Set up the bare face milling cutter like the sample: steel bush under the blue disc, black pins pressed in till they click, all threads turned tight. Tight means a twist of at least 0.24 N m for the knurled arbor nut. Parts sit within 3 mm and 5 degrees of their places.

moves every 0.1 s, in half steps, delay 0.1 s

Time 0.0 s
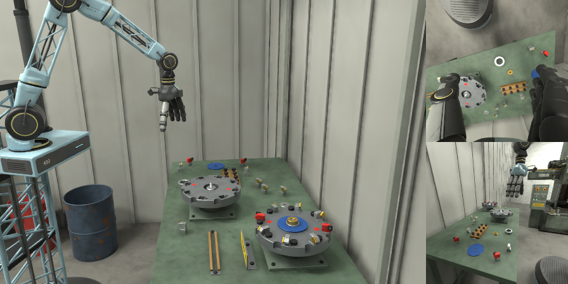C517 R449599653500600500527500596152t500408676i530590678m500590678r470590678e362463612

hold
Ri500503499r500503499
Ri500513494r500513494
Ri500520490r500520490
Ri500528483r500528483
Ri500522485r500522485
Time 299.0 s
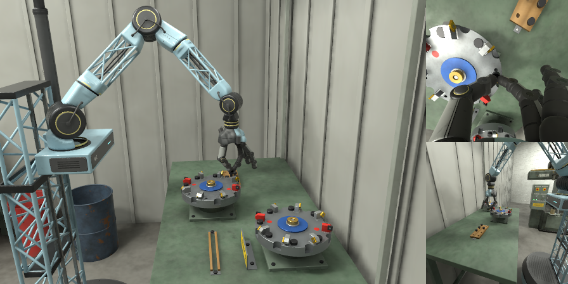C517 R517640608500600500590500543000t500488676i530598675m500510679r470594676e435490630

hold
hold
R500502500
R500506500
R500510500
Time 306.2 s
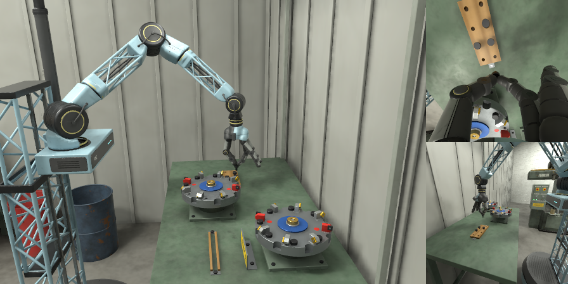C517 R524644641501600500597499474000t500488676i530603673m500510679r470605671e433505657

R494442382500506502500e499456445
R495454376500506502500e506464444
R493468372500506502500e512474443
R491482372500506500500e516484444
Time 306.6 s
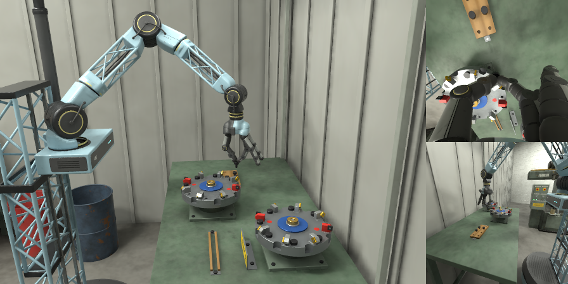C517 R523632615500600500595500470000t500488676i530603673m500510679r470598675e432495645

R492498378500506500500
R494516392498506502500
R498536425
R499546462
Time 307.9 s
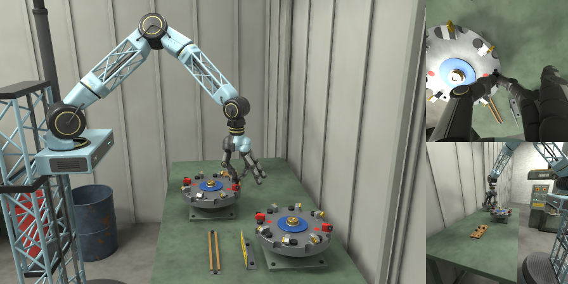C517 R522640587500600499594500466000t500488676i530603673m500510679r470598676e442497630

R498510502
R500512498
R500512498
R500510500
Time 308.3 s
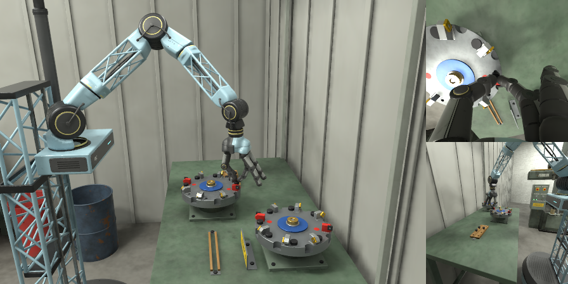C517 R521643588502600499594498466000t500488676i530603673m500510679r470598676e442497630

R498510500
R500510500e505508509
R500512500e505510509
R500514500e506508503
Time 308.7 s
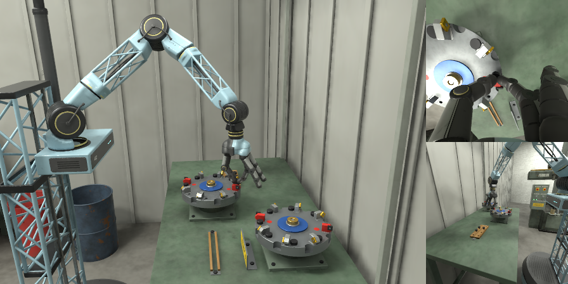C517 R521644588502600499594498466000t500488676i530603673m500510679r470598676e443499631

R500518500
R500516500
R500516500
R500520500
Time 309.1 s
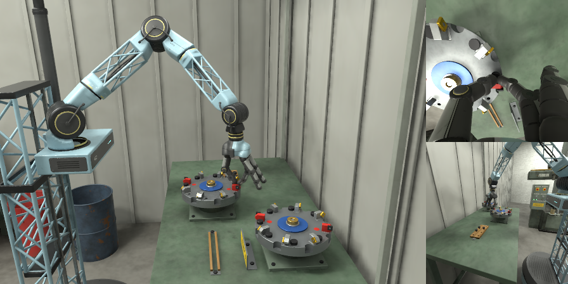C517 R521646588502600499594498466000t500488676i530603673m500510679r470598676e444500631

R500524500
R500526500
R500520500
R498508500
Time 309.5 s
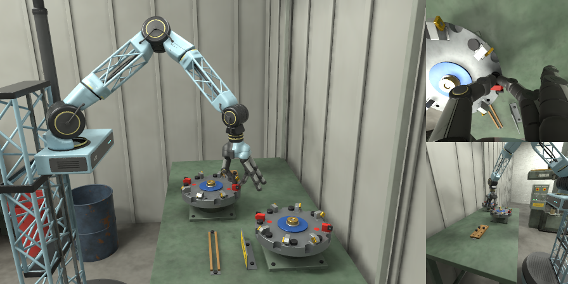C517 R521648588502600499594498466000t500487675i530603674m500509678r470598676e444501631

R498504500
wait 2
R498502500t500516493m500475487r500503498
R498500500t500509496i500514490m500486492r500512493
Rt500500499i500519486m500499498r500520487
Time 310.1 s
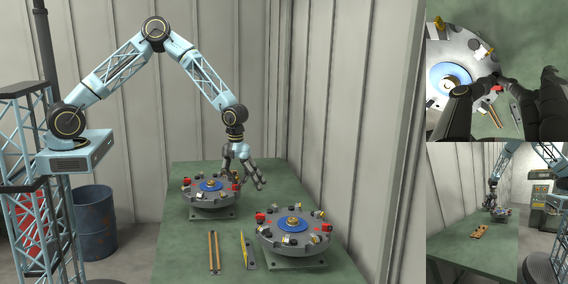C517 R521648588502600499594498466000t500487675i530603674m500509678r470598675e444500631

Rt500496500i500519485m500505499
Rt500495501i500513490m500505500r500513490
Rt500494501m500505500r500510492
R500498500i500507494m500502501
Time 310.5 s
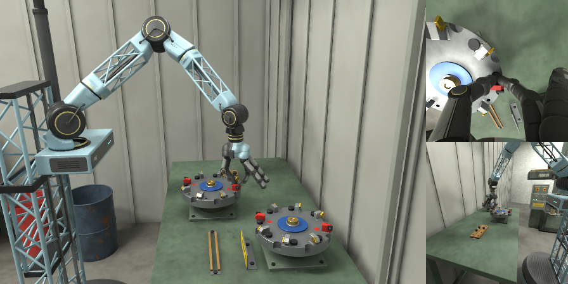C517 R521648588502600499594498466004t500486675i530618663m500513677r470618663e444500631

R500486500t500497501
R500472502500502500500t500500501i500503497
R500458518500506500500t500501500
R502452543500512500500
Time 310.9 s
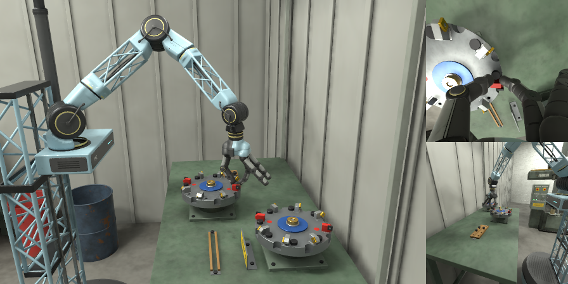C517 R521645588502600499594498465010t500482676i530624658m500515678r470625657e443498631

R503462579500522500500i500503497e466494558
R503480609500530502500e467510576
R505502628500534502500e473524581
R507514630500536500500e475532579
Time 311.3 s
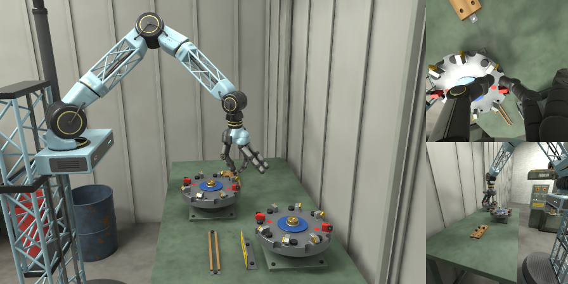C517 R522637603501600499587498451009t500483676i530622660m500515678r470625657e436497642

R507524628502536500500e479540578
R507530628502536500500i500504496e482544574
R505538628502534500500e484548571
R505542624502534500500e485552567
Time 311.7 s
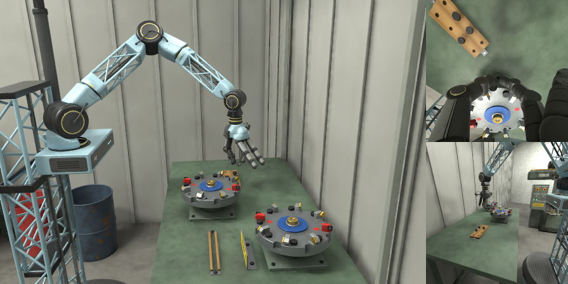C517 R523641631500600499571499429009t500483676i530622660m500515678r470625657e431505659

R505546614502532500500i500503497e490556559
R505550600502528500500e493554550
R504548573502520498500e497546536
R502542545502512498500
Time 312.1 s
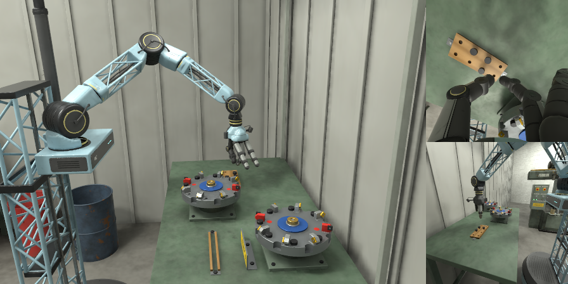C517 R524652656500600499552499414009t500483676i530621660m500515678r470625657e428517672

R502532518i500503497
R501520504
R500510500
Ri500503497
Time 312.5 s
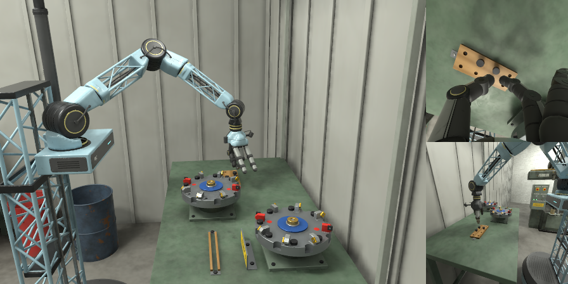C517 R524659662500600500547500412009t500483676i530620661m500515678r470625657e429523675

hold
R500498498i500503497
R500500498i500503497
R499512496i500503497
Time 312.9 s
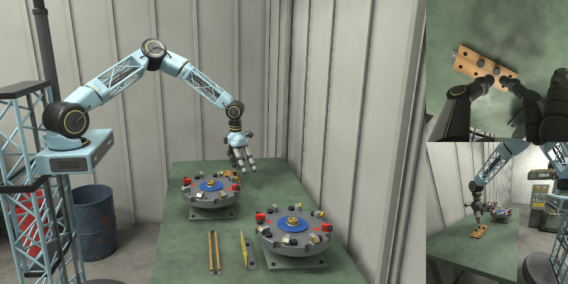C517 R524659662500600500547500412009t500483676i530619662m500515678r470625657e429523675

R499524496500502500500i500507494
R499534496
R498536498500500500500i500508493
R498532498i500503497
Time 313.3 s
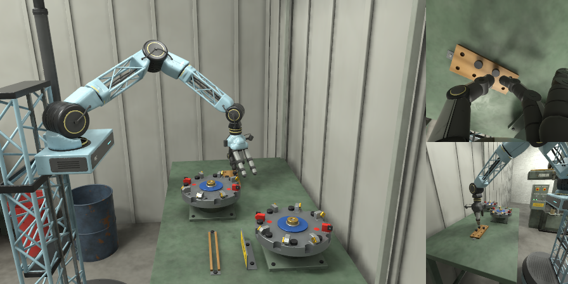C517 R524664662500600500546500411009t500483676i530622660m500515678r470625657e431525675

R500524498t500502500m500498500
R500514498t500505500m500494500
R500506500t500505500
R500502500t500505500m500494500
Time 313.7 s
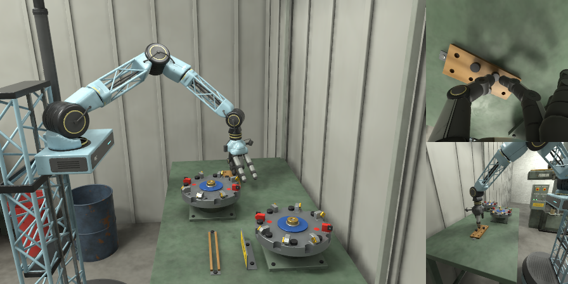C517 R524669661500600500547500412005t500484676i530625657m500513678r470625657e432528675

Rt500506499
Rt500504498i500499501m500492497
Rt500510496i500494505m500483492r500496503
Rt500516492i500493506m500474486r500492507
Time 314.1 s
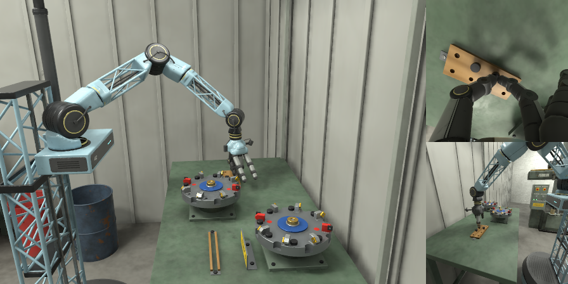C517 R524669661500600500547500411000t500488676i530625657m500510679r470625657e432528675

R500492500t500517491i500492506m500473485r500492506e495500505
R498474498i500492506r500492506e489488505
R497444492i500492506r500492506e482466496
R494420481t500517492i500492505r500492505e477450489
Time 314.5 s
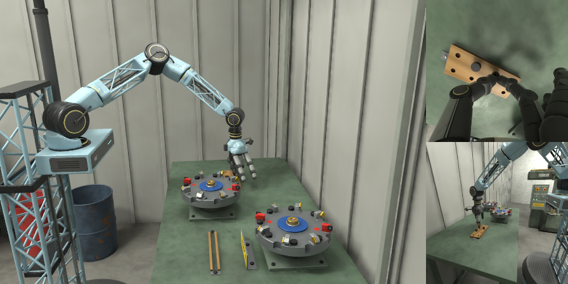C517 R524665661500600500547500411000t500487676i530615665m500509679r470615665e430525675

R493408451i500492505r500492505
R488410422500502502500i500492505r500492505
R484420397i500492505r500492505
R483432389500502500500i500492505r500492505e494440453
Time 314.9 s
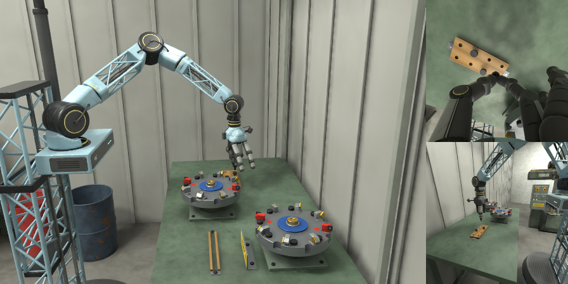C517 R522649652500600500546500411000t500487676i530606670m500509679r470606671e427514670

R482444382500502500500i500493504e498450453
R480452378e505456450
R480458376500502502500e509460447
R481464374e512466445
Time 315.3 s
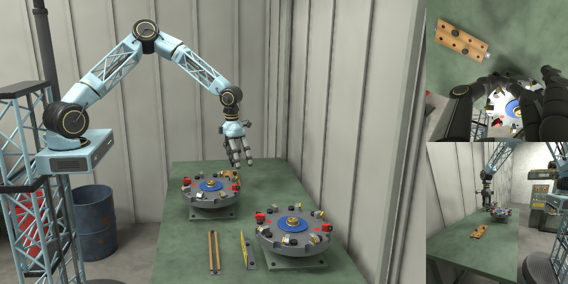C517 R518636627501600500545500411000t500487676i530598675m500509679r470599675e426501659

R481472374498502502500
R481476372
R479484370500504500500e524482441
R481496372500504500500
